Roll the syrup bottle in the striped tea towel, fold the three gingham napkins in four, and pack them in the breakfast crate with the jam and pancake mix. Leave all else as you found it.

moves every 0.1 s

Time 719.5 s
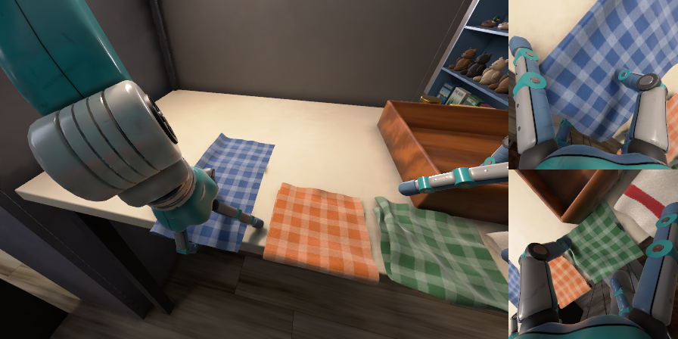C540 R569542285508594533478534409080t500453623i596500608m500546623r404500609e614438262 L483569302509592539522460589077t500545623i593500612m500455623r408500612e439469315 E514540

L499499497m500512500
L499498496t500488499m500508500
L499497497t500487500m500497500
L499497497t500488500
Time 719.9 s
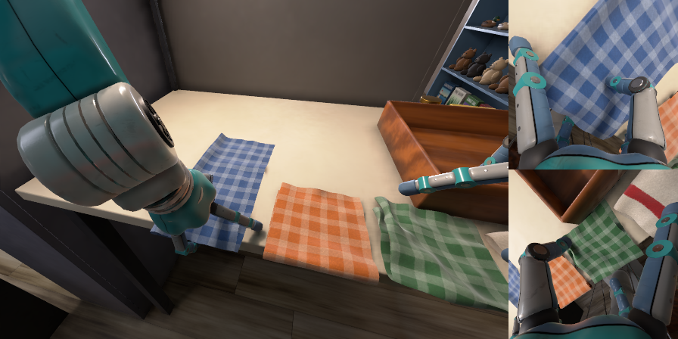C540 R569542285508594533478534409080t500453623i596500608m500546623r404500609e614438262 L483569300509592539522460589056t500529623i593500612m500460623r408500612e439469315 E514540

L499497497t500488500
L499497496t500487500
L500498496t500497499m500504499
L500498497t500496497i502500498m500513498r498500498
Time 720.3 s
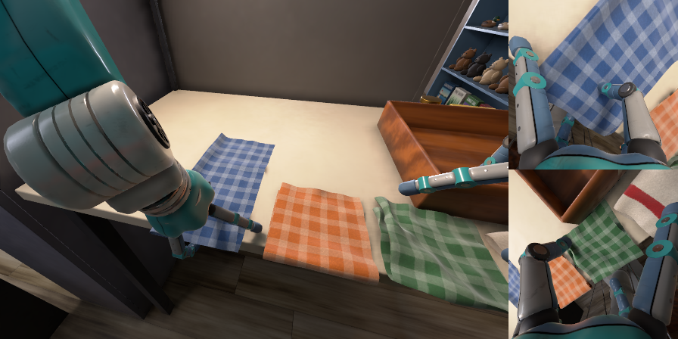C540 R569542285508594533478534409080t500453623i596500608m500546623r404500609e614438262 L483568299509592539522460589046t500518623i593500612m500458623r408500612e439469315 E514540

L499497497t500496500i504500497m500507500r496500497
L499497496t500497501m500511501
L499497496m500510501
L499498496t500498500m500511500
